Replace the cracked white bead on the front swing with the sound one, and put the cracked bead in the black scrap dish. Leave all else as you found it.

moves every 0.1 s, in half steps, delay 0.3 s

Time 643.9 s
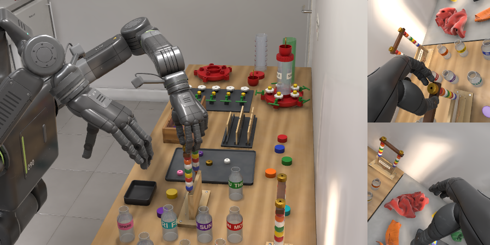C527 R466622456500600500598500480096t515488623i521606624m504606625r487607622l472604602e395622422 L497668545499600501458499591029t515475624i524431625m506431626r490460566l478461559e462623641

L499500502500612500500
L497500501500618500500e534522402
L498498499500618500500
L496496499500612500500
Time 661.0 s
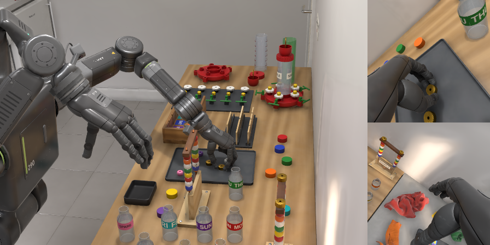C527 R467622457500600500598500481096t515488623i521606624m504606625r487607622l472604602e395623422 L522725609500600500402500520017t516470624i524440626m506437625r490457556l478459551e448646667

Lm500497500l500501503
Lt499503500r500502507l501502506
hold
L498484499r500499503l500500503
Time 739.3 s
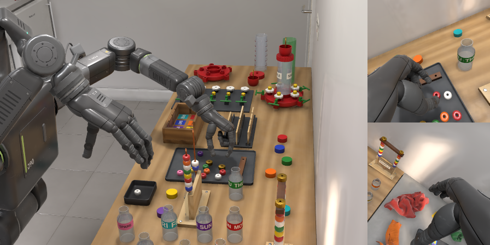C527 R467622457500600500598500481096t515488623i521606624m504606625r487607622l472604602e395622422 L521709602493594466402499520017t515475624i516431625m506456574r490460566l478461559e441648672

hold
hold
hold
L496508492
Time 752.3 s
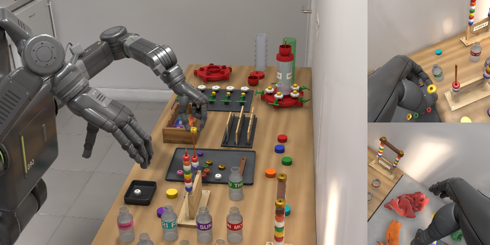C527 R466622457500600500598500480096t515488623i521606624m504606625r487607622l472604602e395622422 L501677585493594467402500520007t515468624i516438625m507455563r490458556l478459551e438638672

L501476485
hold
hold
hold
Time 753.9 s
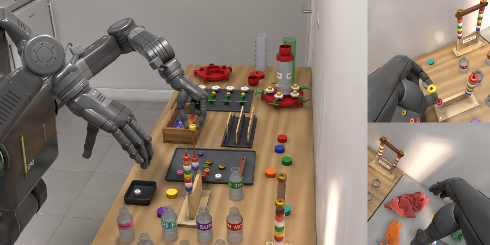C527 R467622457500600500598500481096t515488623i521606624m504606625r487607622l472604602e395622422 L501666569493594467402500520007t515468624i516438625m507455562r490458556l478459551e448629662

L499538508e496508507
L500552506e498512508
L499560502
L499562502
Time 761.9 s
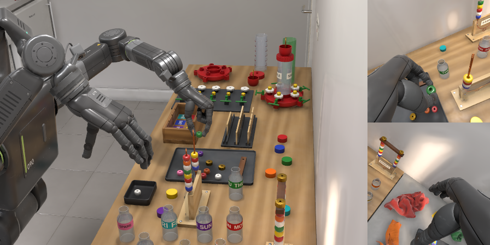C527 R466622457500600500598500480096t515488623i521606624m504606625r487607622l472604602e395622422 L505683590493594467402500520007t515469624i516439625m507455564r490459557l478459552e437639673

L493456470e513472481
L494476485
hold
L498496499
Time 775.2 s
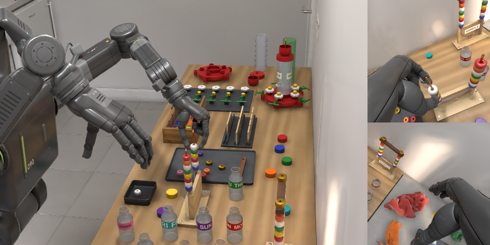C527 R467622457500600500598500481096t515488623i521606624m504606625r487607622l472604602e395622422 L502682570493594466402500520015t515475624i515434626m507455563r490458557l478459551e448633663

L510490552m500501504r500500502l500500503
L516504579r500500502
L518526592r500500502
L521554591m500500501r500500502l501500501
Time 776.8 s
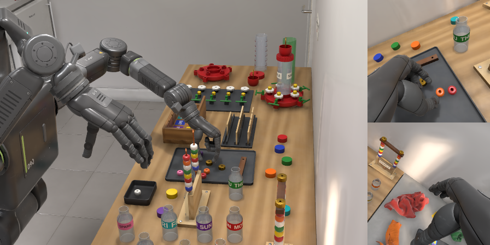C527 R467622457500600500598500480096t515488623i521606624m504606625r487607622l472604602e395622422 L511717607493594466402500520016t515475624i516431626m506457574r490460566l479461560e432650677

hold
L499498497
hold
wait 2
L497508491
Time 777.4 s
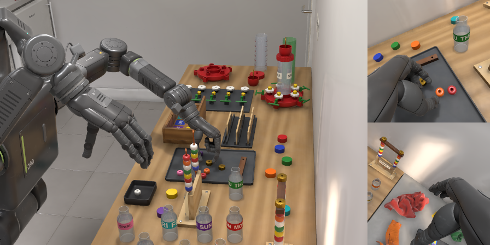C527 R466622457500600500598500481096t515488623i521606624m504606625r487607622l472604602e395622422 L511717607493594466402500520016t515475624i516431626m506457574r490460566l479461560e432650677

L495518482
L495524482
L497524489e516498490
L499522496
L498516499
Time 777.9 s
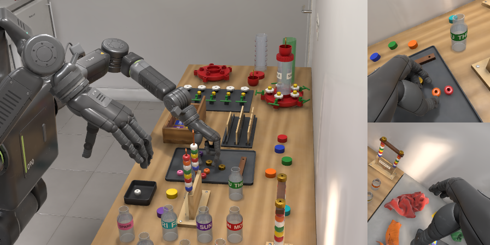C527 R466622457500600500598500481096t515488623i521606624m504606625r487607622l472604602e395622422 L510719605493594466402500520016t515475624i516431626m506457574r490460566l479461560e434650676

L497510501
hold
hold
L498498499
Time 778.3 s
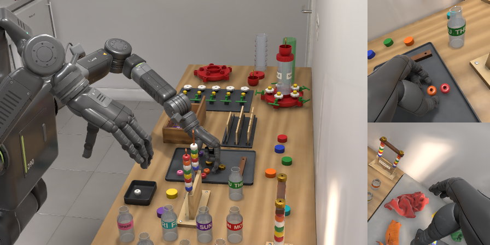C527 R467622457500600500598500481096t515488623i521606624m504606625r487607622l472604602e395622422 L510724604493594466402500520016t515475624i516431626m506457574r490460566l479461560e436650675

hold
Lt500496501i500506500
hold
Lt500496500i500506500
Lt499494500i500506500
Li500506500
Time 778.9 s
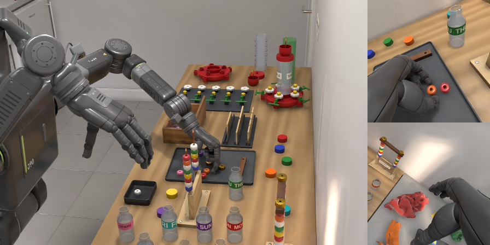C527 R466622457500600500598500481096t515488623i521606624m504606625r487607622l472604602e395622422 L510725604493594466402500520013t515473625i516434626m506457574r490460566l479461560e436651675

Lt500498499i500504499
Lt501493497i501507497m500500498r500500498l500500498
Lt502489496i502511496m500500497r500500497
L500486500m500500497l501500497
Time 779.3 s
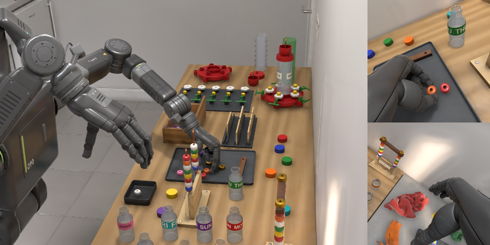C527 R466622457500600500598500481096t515488623i521606624m504606625r487607622l472604602e395622422 L510724604493594466402500520008t515470625i515438627m506457574r490460566l479461560e436651675

L500464500t501489497i502511497m500500497r500500497
L497436495t501489497m500500497r500500497l501499497
L495416488m500500497
L491404476t501488497m500500497r500500497l500500498
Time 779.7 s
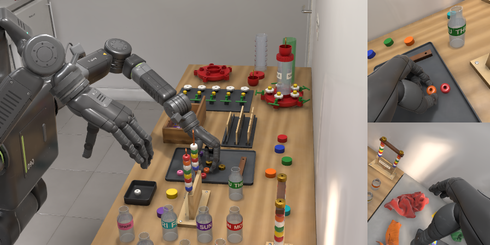C527 R467622457500600500598500481096t515488623i521606624m504606625r487607622l472604602e395622422 L510724604493594466402500520007t516470624i516439625m506456572r490460563l479461558e436650675

L489402463i501511496m500500497l500500498
L486404451m500500497r500499497l500500498e511472493
Re498500499 L484408446m500500497l500499498e517466487
L484410446e520464483
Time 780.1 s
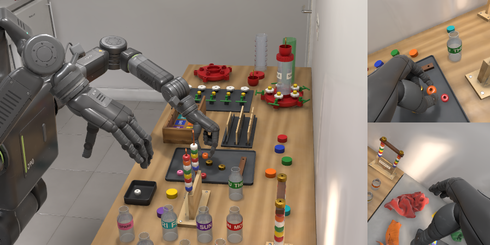C527 R466622457500600500598500481096t515488623i521606624m504606625r487607622l472604602e395622422 L509706601494594466402500520007t515470624i516440626m507456568r490460560l479460554e433648677

L484410446m500499498r500499498l500499499e524464478
L486408447
L485410449
L484414451m500500499r499498499l500499499
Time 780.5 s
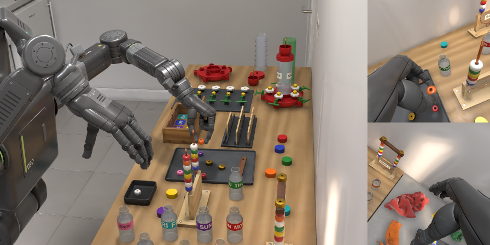C527 R466622457500600500598500480096t515488623i521606624m504606625r487607622l472604602e395622422 L507690592494594466402500520007t515470624i515440625m507456565r490459557l479459552e436642674

L486420453
L488438465
L491458476
L494476487e504480489
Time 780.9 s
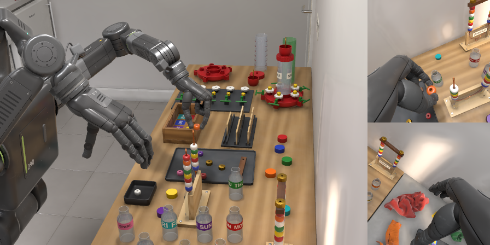C527 R467622457500600500598500481096t515488623i521606624m504606625r487607622l472604602e395622422 L504670580493594466402500520007t515470624i515440625m507455563r490457556l478458551e441634669

L497490495
hold
hold
hold
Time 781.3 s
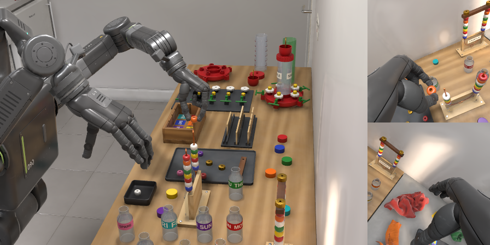C527 R467622456500600500598500481096t515488623i521606624m504606625r487607622l472604602e395622422 L502663575493594467402500520007t516470624i515440625m507455563r490457555l478458551e444629665

hold
L499498504
L499500504
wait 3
L493498483
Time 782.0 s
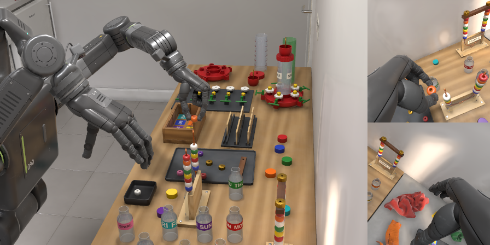C527 R467622457500600500598500481096t515488623i521606624m504606625r487607622l472604602e395622422 L503663575493594466402500520007t515470624i515440625m507455563r490457555l478458551e444628665

L490498467
L491502463
L492506472
L494512485
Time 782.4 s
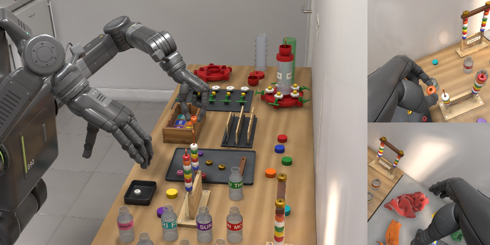C527 R466622457500600500598500481096t515488623i521606624m504606625r487607622l472604602e395622422 L502663573493594466402500520007t516470624i515440625m507455563r490457555l478458551e444628665

L497514497
L499516502
L499518504
L499522504
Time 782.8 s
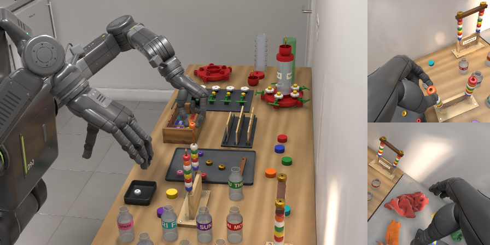C527 R467622456500600500598500481096t515488623i521606624m504606625r487607622l472604602e395622422 L501665568493594467402500520007t516470624i515440625m507455563r490457555l478458551e447627662

L500528506
L498536506
L499542504
L499536502e501508503
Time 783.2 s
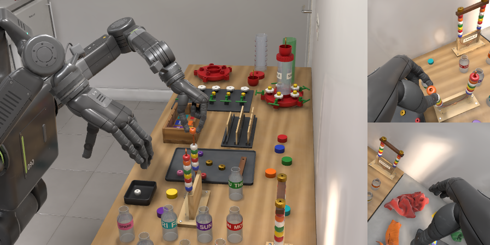C527 R467622457500600500598500481096t515488623i521606624m504606625r487607622l472604602e395622422 L501669569493594466402500520007t516470624i515440625m507455563r490457556l478458551e447628662

L499524502
L497510501
hold
hold
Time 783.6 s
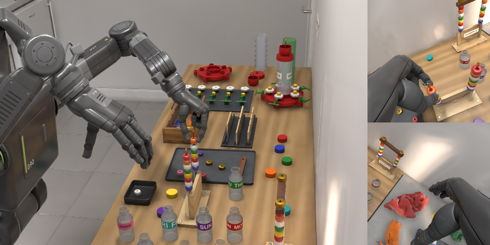C527 R467622457500600500598500481096t515488623i521606624m504606625r487607622l472604602e395622422 L502677569493594466402500520007t516469624i515439625m507455563r490457556l478458551e448631663

hold
Lt500494499i501506499
Lt500499500i500501500
Lt500501500i500499500
Lt500502500i500499500
Lt500502500i500498500
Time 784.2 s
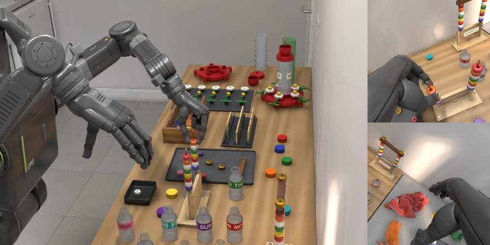C527 R467622457500600500598500481096t515488623i521606624m504606625r487607622l472604602e395622422 L501678569493594466402500520007t516470624i515439625m507455563r490457556l478458551e448632663

Lt500503500i499497500
Lt500504500i499494500m500501504r500502504l501502502
Lt500502500l500501503
Lt500501500m500501508r500502507l501502506
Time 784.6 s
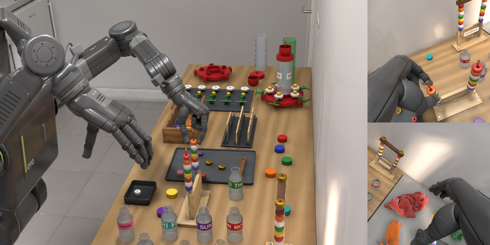C527 R467622457500600500598500481096t515488623i521606624m504606625r487607622l472604602e395622422 L501678569493594466402500520011t515472624i515437626m507455563r490457556l478458551e448632663

Lr500500504l500501504
Lr500500504
Lm499500502l500500502
L501494515m499500502r500500502
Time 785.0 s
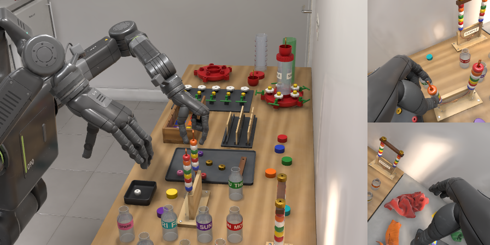C527 R467622457500600500598500481096t515488623i521606624m504606625r487607622l472604602e395622422 L501678569493594466402500520016t515475624i514431626m507457568r490459560l478460554e448632663

L507488538m500500502r500500502l501500502
L513496563i500500499m500500502
L516520581r500501501
L515550583
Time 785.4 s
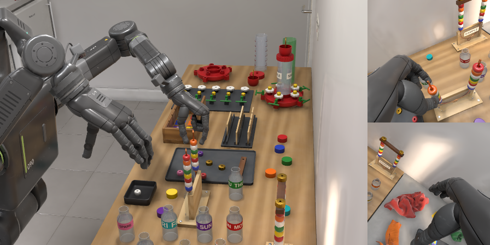C527 R467622456500600500598500481096t515488623i521606624m504606625r487607622l472604602e395622422 L501678570493594466402500520016t515475624i515431626m506457572r490459564l478460558e447632664

L513578571
L512594561l500501501e469536524
L511598556e475530519
L511598550
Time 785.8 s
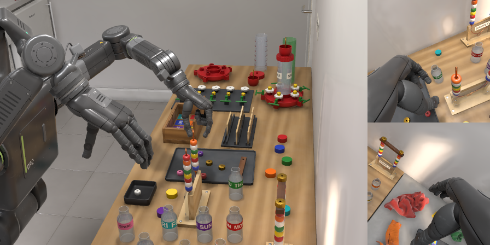C527 R466622457500600500598500481096t515488623i521606624m504606625r487607622l472604602e395622422 L505682585493594466402500520016t515475624i515431625m506457574r490460566l479460559e439638672

L507600542
L503590528
L501570517
L501542504
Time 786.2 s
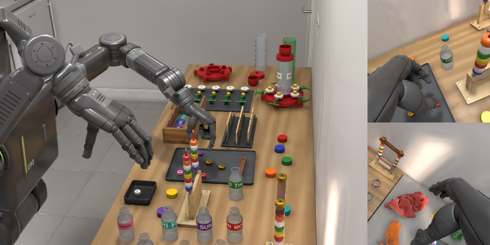C527 R467622457500600500598500480096t515488623i521606624m504606625r487607622l472604602e395622422 L507699595493594466402500520016t515475624i515431625m506457574r490460566l478461560e434645676

hold
L498502499
hold
hold
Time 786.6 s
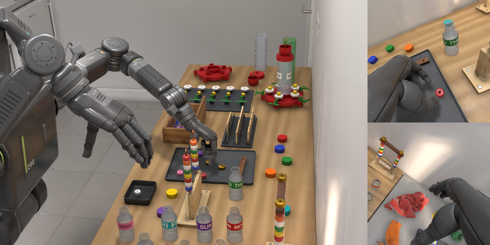C527 R467622457500600500598500481096t515488623i521606624m504606625r487607622l472604602e395622422 L508717601493594466402500520016t515475624i515431625m506457574r490460566l478461560e434649676

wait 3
L501498498
hold
hold
L498498499
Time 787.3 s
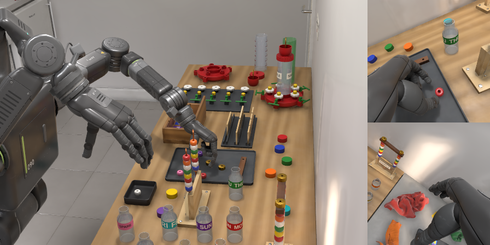C527 R466622457500600500598500481096t515488623i521606624m504606625r487607622l472604602e395622422 L508717601493594466402500520016t515475624i515431625m506457574r490460566l478461560e434649676

hold
L498500499
L496508492
L495518484
L495524484
L497524489
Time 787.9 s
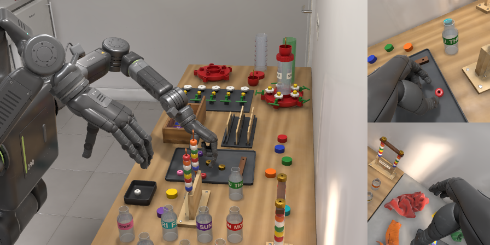C527 R466622457500600500598500481096t515488623i521606624m504606625r487607622l472604602e395622422 L508717600493594466402500520016t515475624i515431625m506457574r490460566l478461560e435649676

L497522495
L498518499e508498494
L497510501
hold
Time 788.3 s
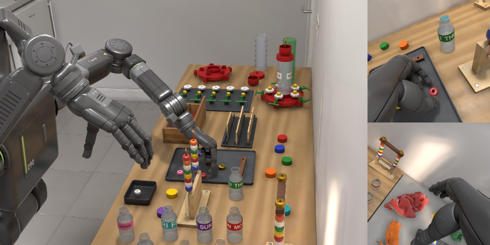C527 R467622457500600500598500481096t515488623i521606624m504606625r487607622l472604602e395622422 L507722598493594466402500520016t515475624i515431625m506457574r490460566l478461560e437651674

hold
hold
Lt500497500i500502500
Lt500495500i500504500
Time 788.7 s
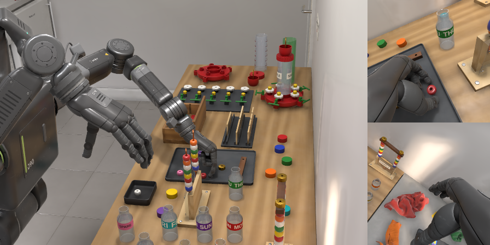C527 R466622457500600500598500481096t515488623i521606624m504606625r487607622l472604602e395622422 L507725597493594466402500520016t515475624i515431625m506457574r490460566l478461560e438650674

Lt500495500
Lt500495500i500504500
Lt500496500i501504500
Lt500496500i501504500
Lt500498499i500502499
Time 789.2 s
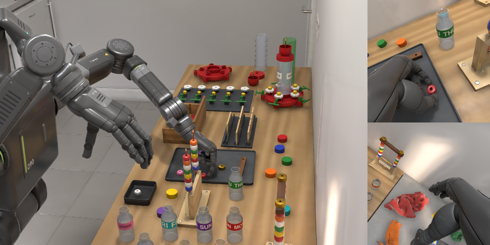C527 R466622457500600500598500481096t515488623i521606624m504606625r487607622l472604602e395622422 L507725598493594466402500520011t515471624i515434625m506457574r490460566l478461560e438650674

Lt500494498i500505498m500499499r500500499l501499499
Lt501490497i501509497m500500497r500500497l501500497
Lt501489497i501510498l501500497
L498494499m500500497r500500497l501500497
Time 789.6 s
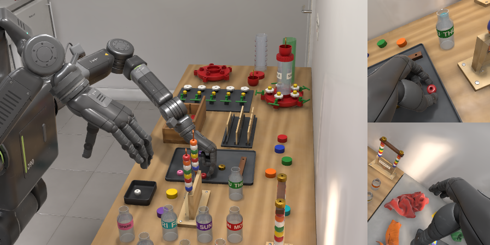C527 R466622457500600500598500481096t515488623i521606624m504606625r487607622l472604602e395622422 L507725598493594466402500520007t515469625i515436625m506457574r490460566l478461560e438650674

L498474499i501510497m500500497r500500497l501499497
L499448497m500500497
L498418493m500500497r500500497l500500498
L496400486m500500497r500499497l500500498
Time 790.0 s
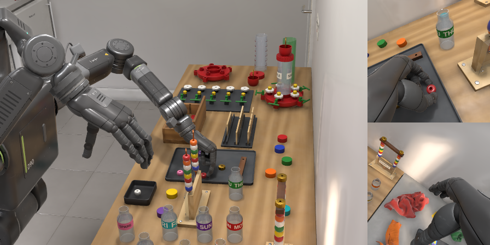C527 R467622457500600500598500481096t515488623i521606624m504606625r487607622l472604602e395622422 L507724598493594466402500520006t515467624i515436625m506457570r490460562l479461556e438650674

L495392477
L492394468m500500497r500499498l500499498
Re502500501 L490394461e512464489
L490396459e516460484
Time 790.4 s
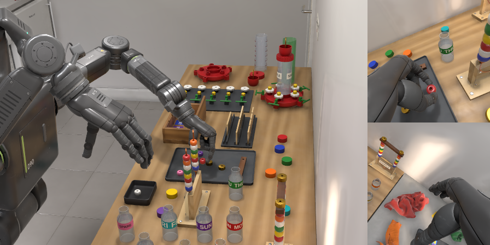C527 R466622457500600500598500481096t515488623i521606624m504606625r487607622l472604602e395622422 L507710596494594466402500520006t515468624i515437625m506456567r490460559l479460554e435647675

L489398456m500499498r500499499l500499499e519458481
L488400454e523458476
L487400449e524452472
L486410451m500499500r499499499
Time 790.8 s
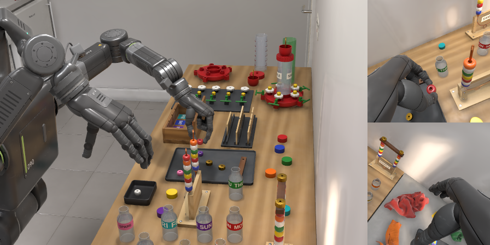C527 R466622457500600500598500480096t515488623i521606624m504606625r487607622l472604602e395622422 L505686588494594466402500520006t515468624i515437625m507456564r490459557l478459552e437641674

L489426456
L492446468
L495472484
hold
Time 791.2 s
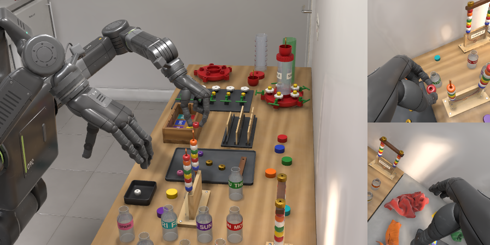C527 R466622457500600500598500480096t515488623i521606624m504606625r487607622l472604602e395622422 L503667578493594466402500520007t515468624i515437625m507455563r490458556l478459551e442632668

hold
hold
hold
hold
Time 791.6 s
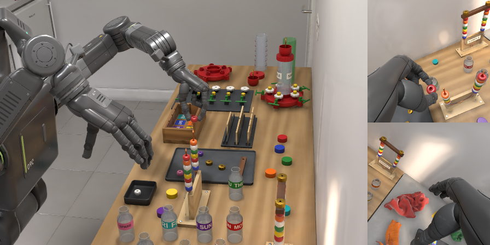C527 R467622457500600500598500481096t515488623i521606624m504606625r487607622l472604602e395622422 L502663575493594466402500520007t515468624i515437625m507455563r490458556l478459551e444628665

L499500502
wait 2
L497498501
hold
L496496499
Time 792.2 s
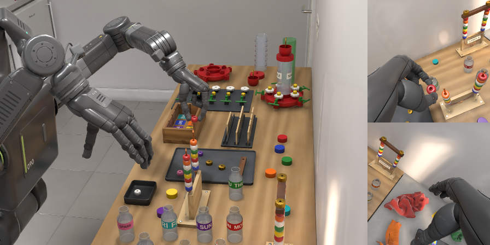C527 R467622457500600500598500481096t515488623i521606624m504606625r487607622l472604602e395622422 L502663575493594466402500520007t515468624i515437625m507455563r490458556l478459551e444628666

L494498485
L490498472
L492502468
L492504472
L494510485
L497512497
